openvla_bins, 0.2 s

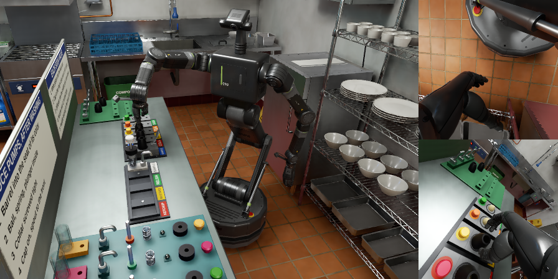R -353 -86 1559, -2 86 50, -26 -49 83, 48, tips 14 15 124, 24 78 125, 7 79 126, -10 41 64, -22 40 58. L 542 249 2142, 36 28 89, 36 -92 15, 96, tips 15 12 123, 21 -106 124, 4 -106 125, -13 -107 122, -28 -104 102. Base. Camera 1705, 2 -87 -50

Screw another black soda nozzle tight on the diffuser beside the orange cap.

114 105 137 128 110 118 135 128 128 128 128 128 128 128 128 128 128 128 129 128 128 128 128 128 128 128 128 128 255 128 128 128 128 128 128 128 128 128 128 128 128 128 128 128 128 128 128
